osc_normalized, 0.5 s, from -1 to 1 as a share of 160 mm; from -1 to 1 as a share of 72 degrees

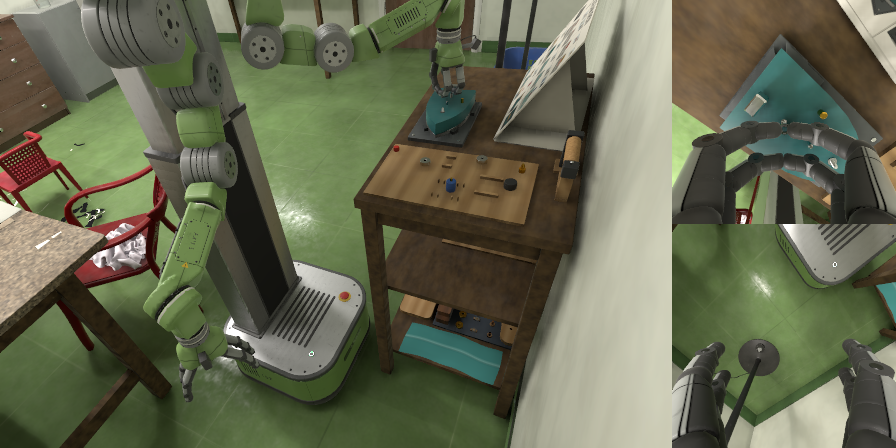R 175 -429 690, 0 0 -100, 60 80 0, 126, tips 18 -74 147, 18 74 147, -18 74 147, -18 -74 147. L 405 435 930, 0 0 -100, 65 -76 0, 4, tips 19 10 130, 18 -10 130, -18 -6 130, -18 6 129. Base. Camera 692 -651 1483, -42 61 -67, 88 45 -14

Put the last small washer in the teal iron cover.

[0.000, 0.000, 0.000, 0.000, 0.000, 0.000, -1.00, 0.000, 0.000, 0.000, 0.000, 0.000, 0.000, 0.000, 0.000, 0.000, 0.000, 0.000, 0.000, 0.001, 0.000, -0.071, 0.000, 0.000, 0.000, 1.00, 0.000, 0.000, 0.000, 0.000, 0.000, 0.000, 0.000, 0.000, 0.000, 0.000, 0.000, 0.000, 0.000, 0.000, 0.000]
